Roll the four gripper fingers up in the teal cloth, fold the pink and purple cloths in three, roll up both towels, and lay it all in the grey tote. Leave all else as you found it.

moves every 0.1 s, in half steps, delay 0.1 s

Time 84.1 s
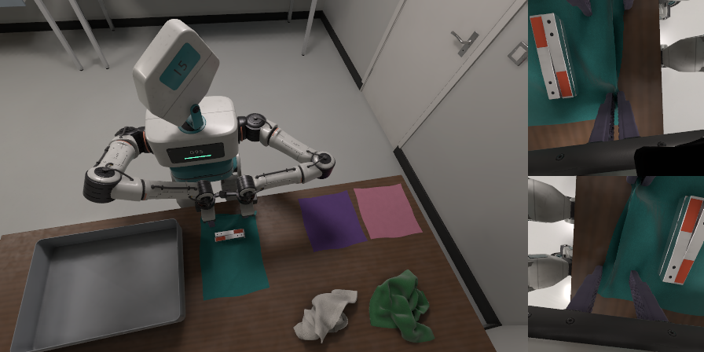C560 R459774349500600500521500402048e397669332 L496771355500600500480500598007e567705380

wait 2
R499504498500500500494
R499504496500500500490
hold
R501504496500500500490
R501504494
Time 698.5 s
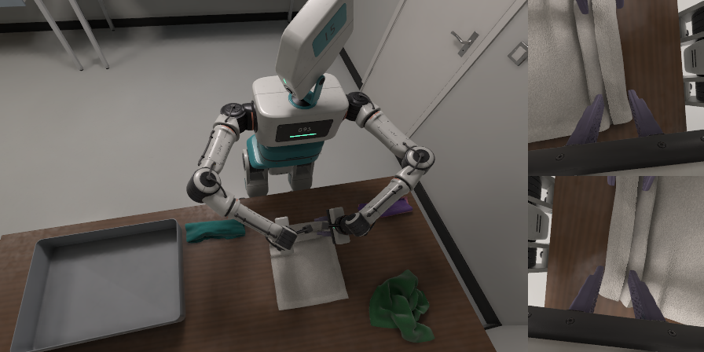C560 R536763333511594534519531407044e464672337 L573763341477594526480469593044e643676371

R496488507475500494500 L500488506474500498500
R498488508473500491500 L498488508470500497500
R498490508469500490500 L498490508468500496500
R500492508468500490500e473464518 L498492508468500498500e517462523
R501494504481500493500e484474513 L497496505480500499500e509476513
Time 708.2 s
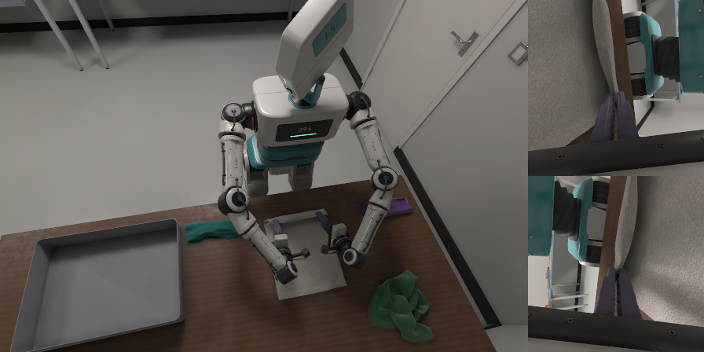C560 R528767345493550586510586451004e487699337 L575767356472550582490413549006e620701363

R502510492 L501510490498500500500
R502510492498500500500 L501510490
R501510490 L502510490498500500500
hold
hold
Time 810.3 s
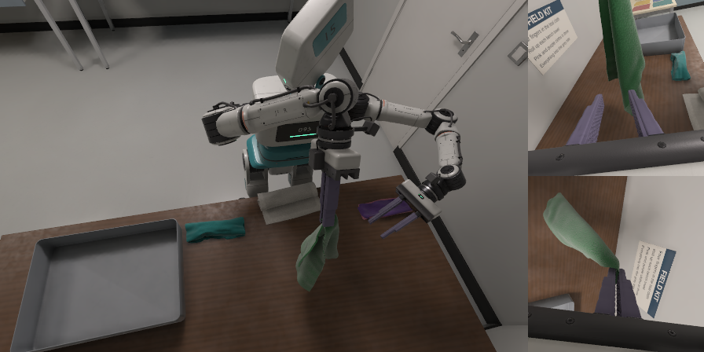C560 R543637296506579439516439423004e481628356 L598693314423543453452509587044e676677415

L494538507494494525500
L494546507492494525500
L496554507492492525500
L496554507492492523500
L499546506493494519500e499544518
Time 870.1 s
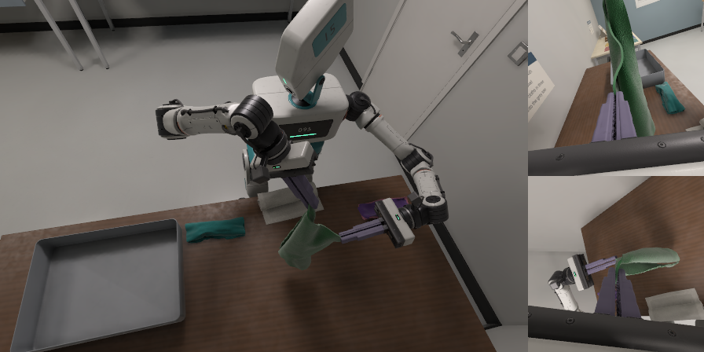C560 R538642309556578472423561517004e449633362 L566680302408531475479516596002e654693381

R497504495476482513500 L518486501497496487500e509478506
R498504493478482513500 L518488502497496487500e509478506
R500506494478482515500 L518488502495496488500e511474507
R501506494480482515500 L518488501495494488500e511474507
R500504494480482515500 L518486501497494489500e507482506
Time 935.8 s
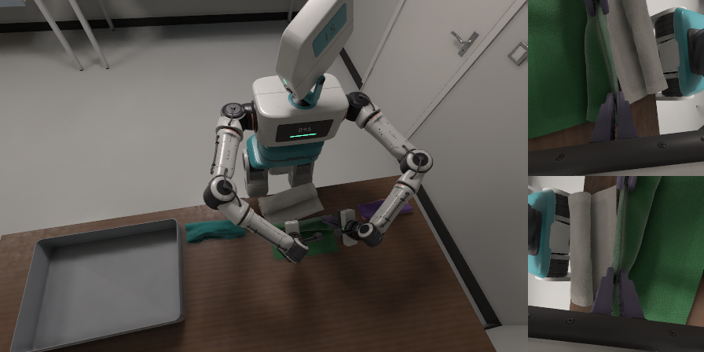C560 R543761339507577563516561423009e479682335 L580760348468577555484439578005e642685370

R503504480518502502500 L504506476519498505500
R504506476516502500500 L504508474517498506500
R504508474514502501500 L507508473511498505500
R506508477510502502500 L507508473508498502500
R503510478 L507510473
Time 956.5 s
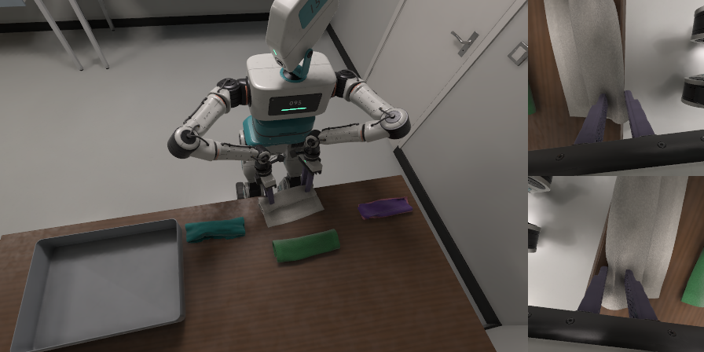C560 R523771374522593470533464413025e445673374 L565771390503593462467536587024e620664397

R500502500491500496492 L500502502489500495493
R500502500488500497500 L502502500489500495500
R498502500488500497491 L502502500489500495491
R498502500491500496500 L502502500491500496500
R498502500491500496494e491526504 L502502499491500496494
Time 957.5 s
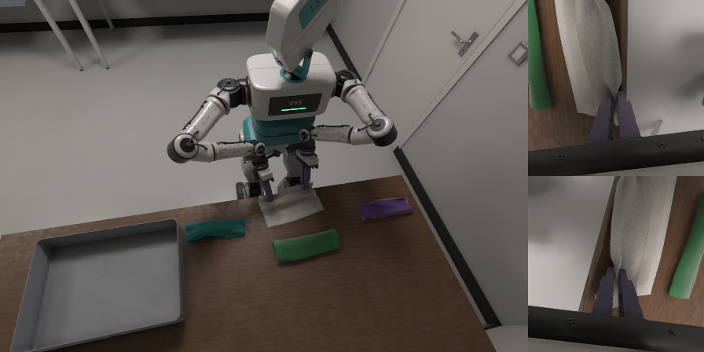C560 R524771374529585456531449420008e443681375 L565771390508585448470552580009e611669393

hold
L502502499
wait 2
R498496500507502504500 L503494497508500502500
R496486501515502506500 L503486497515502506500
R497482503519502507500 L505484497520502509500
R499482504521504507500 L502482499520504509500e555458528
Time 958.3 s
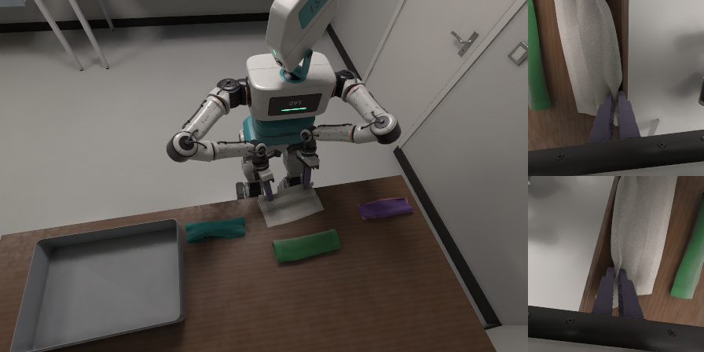C560 R523769374526589463531456416008e442675375 L565769390505589454469545584008e619664397

R499482506521504507500 L500482498520504509500e544460530
R497484503521502505500 L500484498520504509500
R497486505523502506500 L500486498522504510500
R499486504525504506500 L501486496525504508500
R499486504525506506500 L503486497525506508500
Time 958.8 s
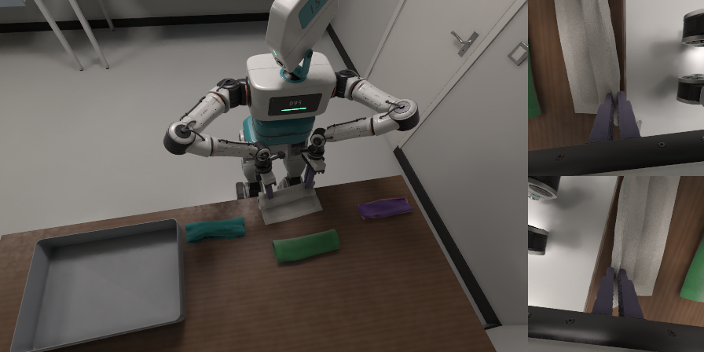C560 R523764375519596481531476408008e443667376 L565764389496596473469524592008e630655404

R499486506527506507500 L503486497524506510500
R499488506528504505500 L500488498526506511500
R497490503528504505500 L501490496526504511500
R497492503528506505500 L501492494526504511500
R499492504528504505500 L503492495525504508500
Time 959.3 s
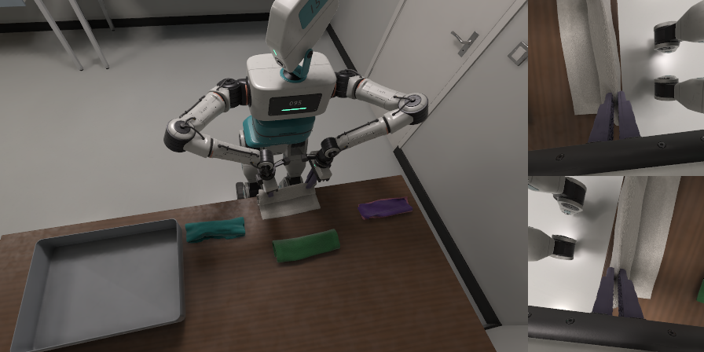C560 R522761376514599505527501404008e443666376 L565761388486599497473499596008e638657409

R500494500526504504500e517506492 L503494495525504508500
R499496498526504504500 L502496492526504511500
R500498494528504505500 L503498488526502511500
R502498490528502505500 L503498488527502509500
R501496486526502502500 L503496486525502508500
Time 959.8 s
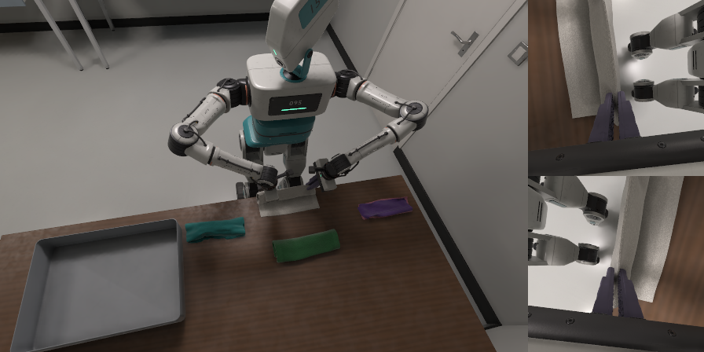C560 R522759376511595529523526406008e448670374 L566759385477595520476474594008e640667407

R501496486526504502500 L504496484524502510500e487528484
R504496484524504502500 L504496483522500510500
R504496483522504503500 L505498481521500507500
R503500480520504503500 L505500481521500507500
R504504476520504501500 L505502479519500507500
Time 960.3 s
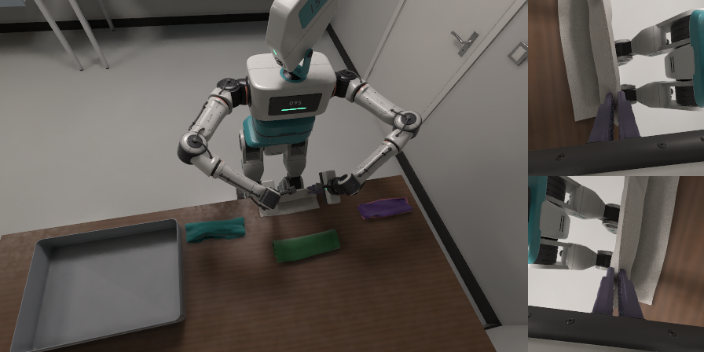C560 R524758371510586550520547414008e454677370 L567758381469586540481453586008e636675403

R504506474520504501500 L506506475517500506500
R505508472518504502500 L507510473515500506500
R505512472512504501500 L507512473514500503500
R504512474508502500500 L504512474510500502500
R503512478 L503512478
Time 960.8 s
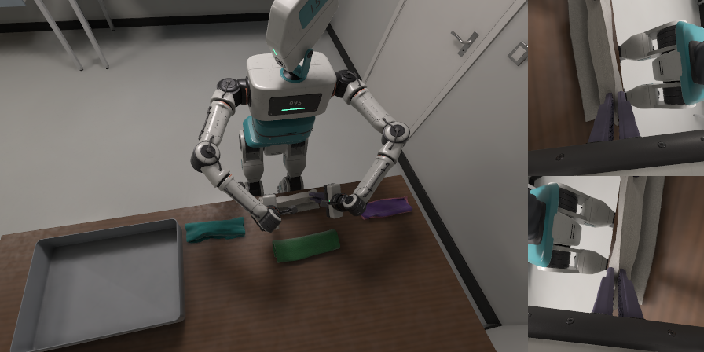C560 R525760364512577562517560422008e464685368 L569760373464577553484439578008e628684398

R503512480502500500500 L507514481502500500500
R503514480502502500500e525506498 L507514481
R503514480e525506498 L505514481500498502500
R502514482 L504514483
R501514486498500500500 L503514486
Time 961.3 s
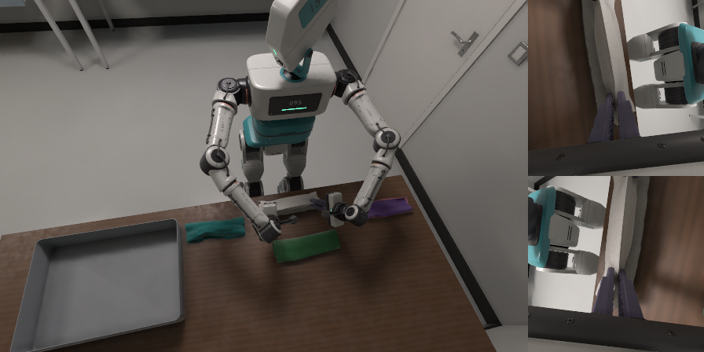C560 R526764358512576564516562423008e471688368 L570764368463576553484438577008e624688397

R501510490 L502510492
hold
hold
hold
hold
hold
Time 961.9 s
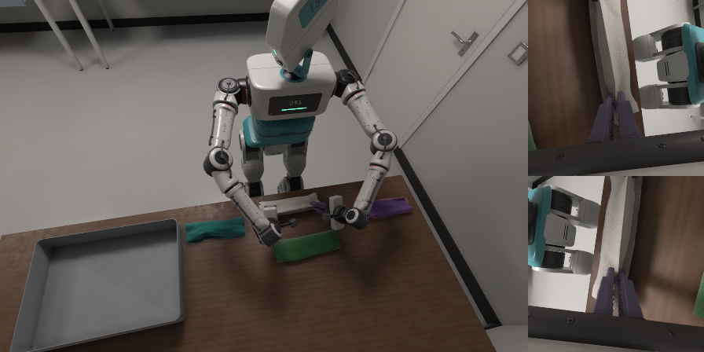C560 R526766357513576563516561423008e472689368 L570765367463576553484438577008e622689396

R501502496498500500500 L503504497496500499500
R502506492496500499500 L502506490494500499500
R500506492494500499500 L502508490494500499500
R500506492494500499500 L502508490494500499500
R501506490494502499500 L502508490492500498500
R502508490494502499500 L502508490492500498500
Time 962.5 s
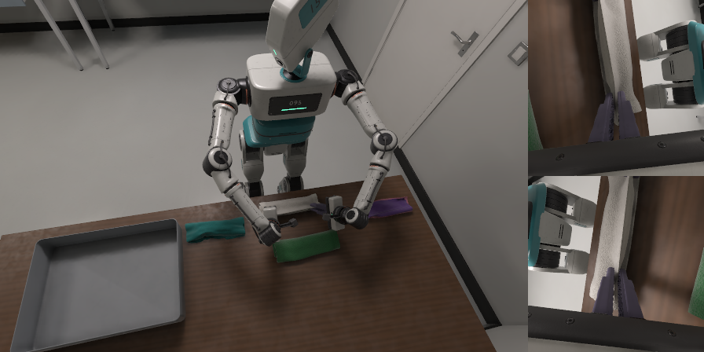C560 R527767355514579560517558420008e471688368 L570767365463579550483442580008e623689396

R501506494496500499500
R499502498
L503502497
hold
hold
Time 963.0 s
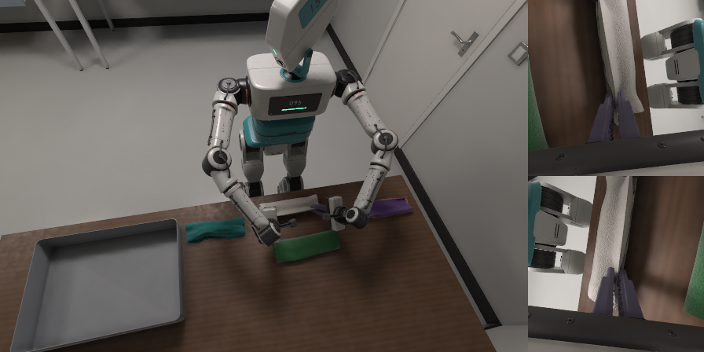C560 R527768354515579559517557419008e471689368 L571767364464580548483443581008e623688396

R500502502 L500502502498500500508e504490501
R499500504498500501506 L499502504498500500510
R497500503 L501500504498500500506
R497500503498500500513 L501500504498500500513
R500498502 L497498503
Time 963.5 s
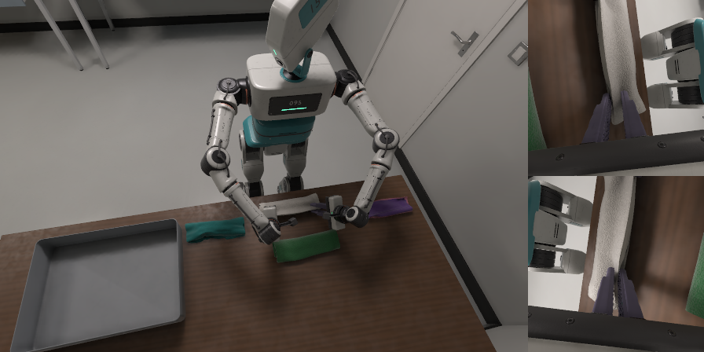C560 R527767355514580558517556419008e469688368 L571767365464580547483444581018e624687397

R500496502 L498496501
R500494500498500500500 L500494498498500500500
R501492496496500499500 L503492497496500499500
R500490492492500498500 L505490495492500498500
R499488489488500497500 L506490493490500499500
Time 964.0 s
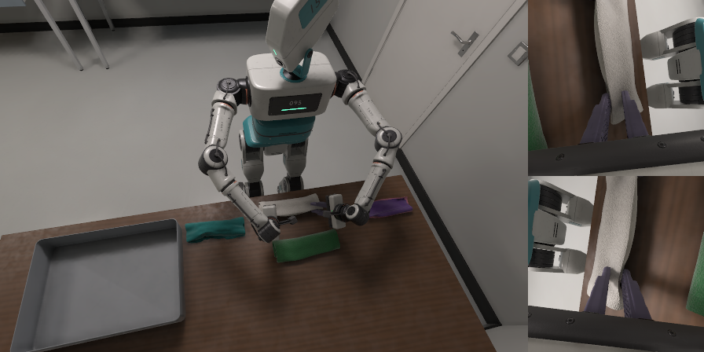C560 R526766354515582555517553417021e467686368 L571766364464582544482447583021e627685397

R498486491486500497500 L504488491488500499500
R498486493486500497505 L504486493486500497504
R499484496486500499500 L503484497484500496500
R500484498486500499509 L502482500484500496508
R501480502484500498500e476466506 L501480502485502494500
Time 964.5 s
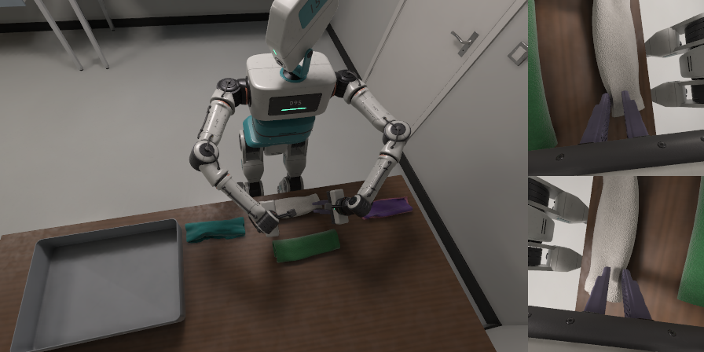C560 R526762353517588544519541411030e460680369 L572762363467588533481460589029e633678401

R500478506484500498503 L499478506485502494503e519464515
R501474513482498498500 L498474510483500496500e520454518
R500472515480498497504 L497472512481500495504e523454522
R500470516480500499500 L498470516481500493500
R502468517480500499503 L498468518481502493504
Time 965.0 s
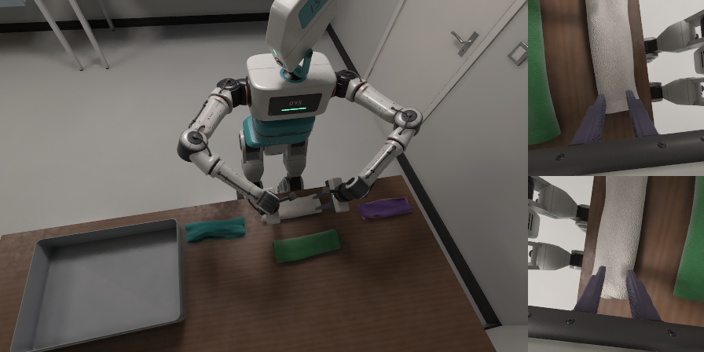C560 R526755356518595527520523405037e451669372 L572755366472595517480477595036e639667406

R503466521478498498500 L498466518480502491500
R503466521478498498500 L498466518480500491500
R503478513486500499500 L497478514487500495500
hold
hold
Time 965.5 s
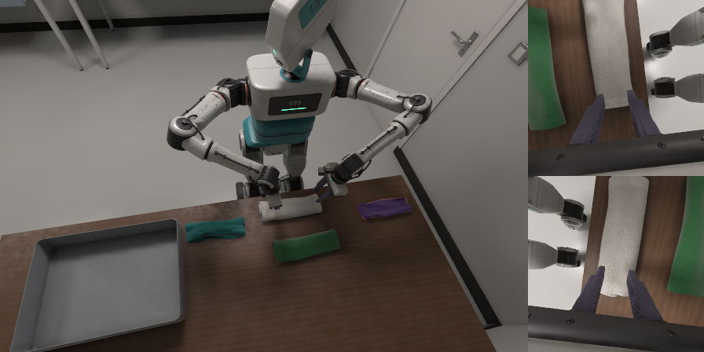C560 R527748360519597512520508402040e446663376 L571748369478598503479492598040e642658411

hold
R500500502
hold
L500500498
hold
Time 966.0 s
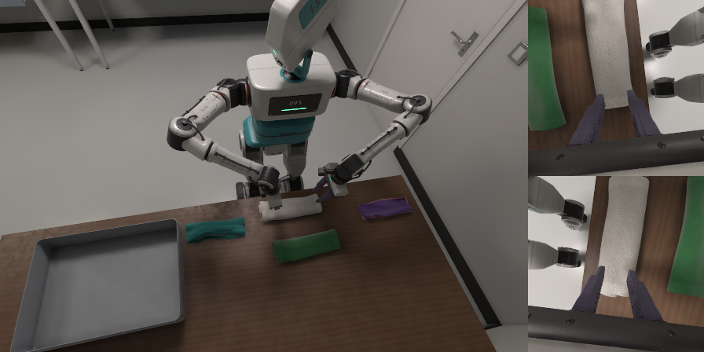C560 R527748360519597513520509402040e446663376 L571748369478597504479491597040e641659411

L500500498
hold
hold
hold
R516506504496500501519 L476508496497500497518
R529514507491500502537 L452516492493500496537e459490473
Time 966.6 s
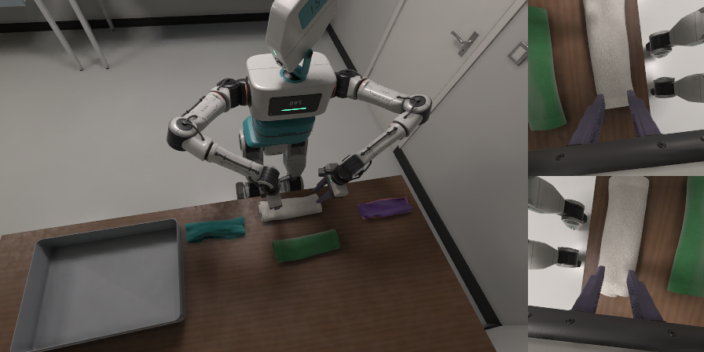C560 R528749360519598511520507402040e447663376 L569749368479598503479492598040e640659410

R533522508491500502500 L446520493493500496500
R531524508493500502540 L452520492493500496540
R527524509493500502540 L458524494495500497525
R521526507494500500540 L467526494495500497525
R516528504e522502493 L476528496
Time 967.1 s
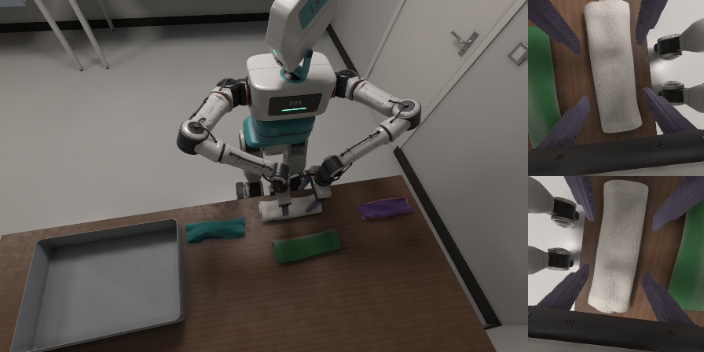C560 R536755363517598505520501402113e455663372 L557755367483598498479499598114e628658402

R510530502498500500500e516506494 L484530496498500500500
R504536501e514514493 L494536499
R502542500 L498542500
R500548500 L500548500
R500550500 L500550500e488522489
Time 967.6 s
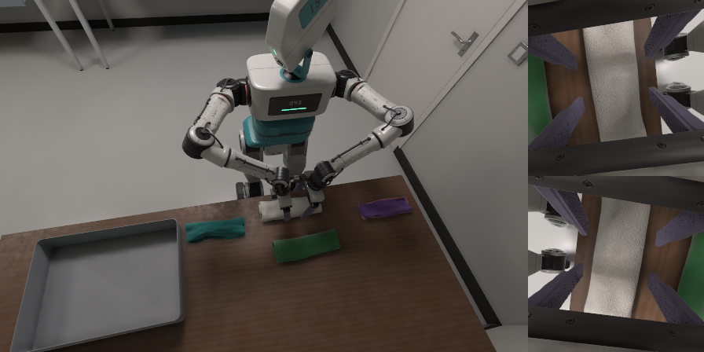C560 R537766363517598504520500402114e459667371 L555766366483599497479500598114e625664399

R500540500 L500540500
R500528500 L500528500
R500514500 L500514500
R500504500 L500504500
hold
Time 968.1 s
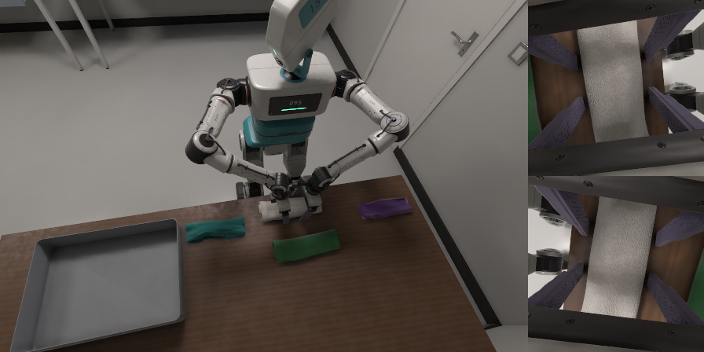C560 R538773363517598504520500402114e460671370 L555772366483598497479500598114e623667398

R500500500500500500491 L500500500498500500491
L500500500
hold
hold
hold
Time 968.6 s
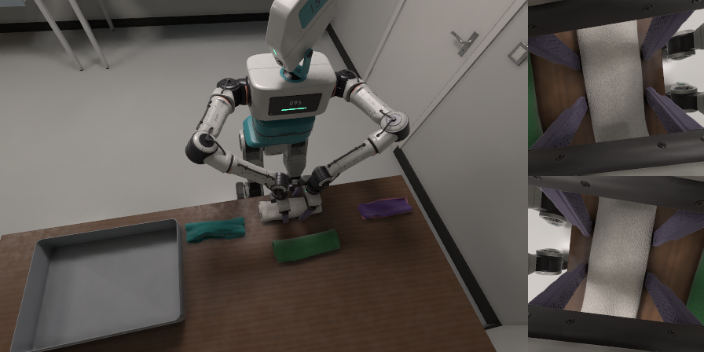C560 R538773363517598504520500402105e460671370 L555772366483599496479501598105e623667398

hold
R500500500500500500491 L500500500500500500491
hold
R500500500500500500490 L500500500500500500490
hold
hold
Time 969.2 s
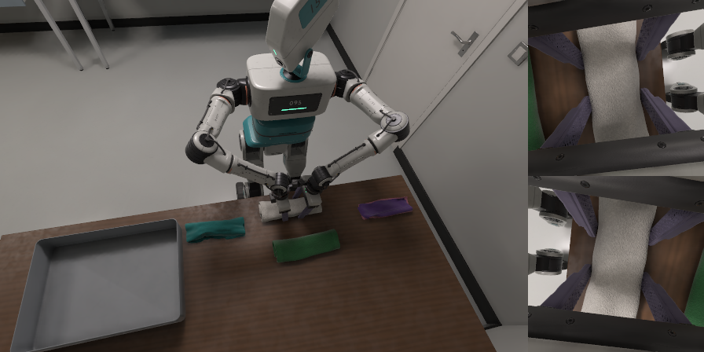C560 R538773363517598504520500402086e460671370 L555772366483599496479501598086e623667398

hold
R500500500500500500490 L500500500502500500490
hold
hold
hold
R500500500500500500490 L500500500498500500490
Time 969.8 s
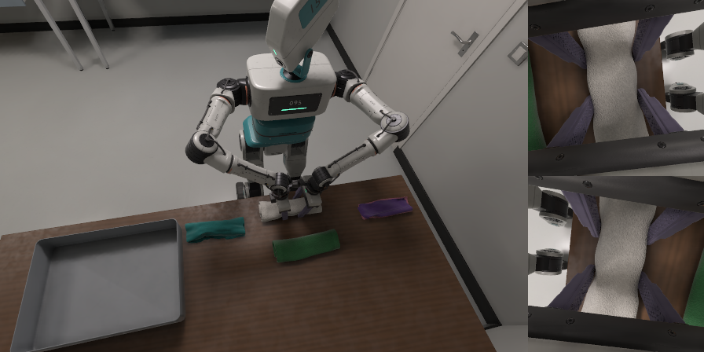C560 R538773363517598504520500402076e460671370 L555772366483599497479500598076e623667398

L500500500498500500490
hold
hold
R500500500500500500490 L500500500502500500490
R500500500500500500490 L500500500502500500490
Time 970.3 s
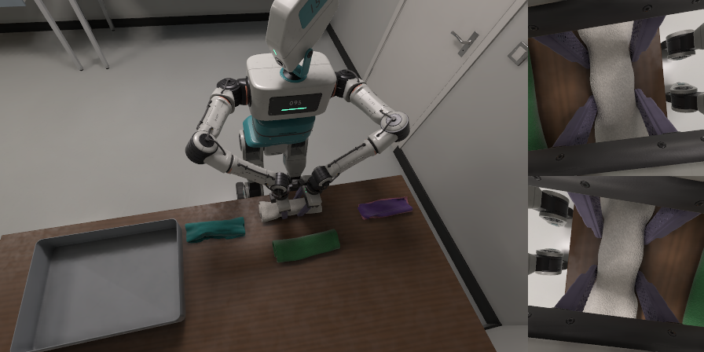C560 R538773363517598504520500402057e460671370 L555772366483599496479500598066e623667398

L502500500500500500490
L500500500
hold
hold
R500500500500500500503
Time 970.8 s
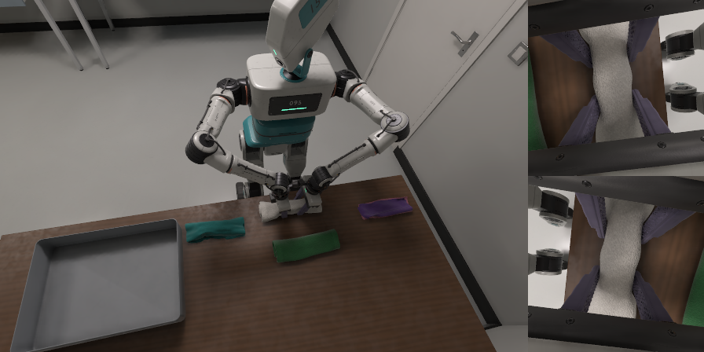C560 R538773363517598504520500402056e460671370 L555772366483598496479500598056e623667398

hold
R500500500500500500497
L500500500500500500503
hold
R500500500500500500509
hold
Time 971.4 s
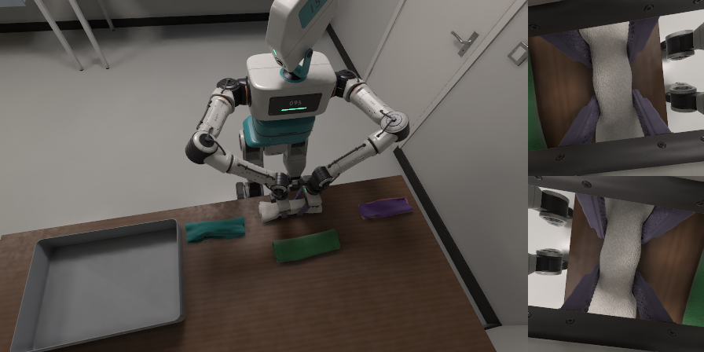C560 R538773363517598504520500402056e460671370 L555772366483598496479500598059e623667398

L500500500500500500497
hold
hold
hold
hold
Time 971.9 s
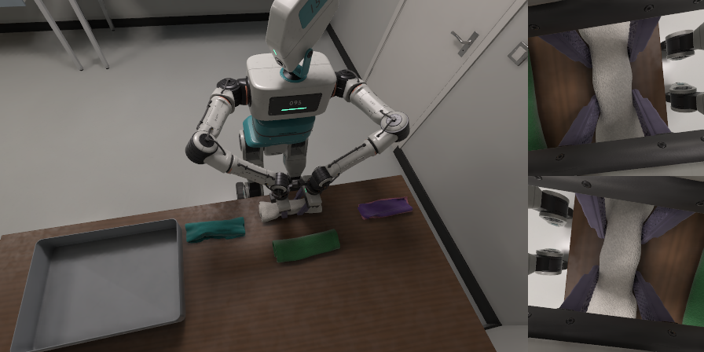C560 R538773363517598504520500402058e460671370 L555772366483598496479500598056e623667398

hold
R500500500500500500519 L500500500500500500521
hold
R500498500
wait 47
R500500500500500500518 L500500500500500500518
L500498500
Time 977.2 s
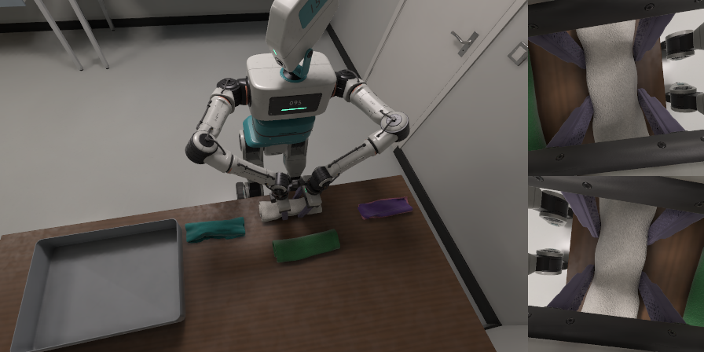C560 R538772363517598504520500402077e460671370 L555772366483598496479500598077e623667398

hold
hold
hold
hold
R500500500500500500519 L500500500500500500519
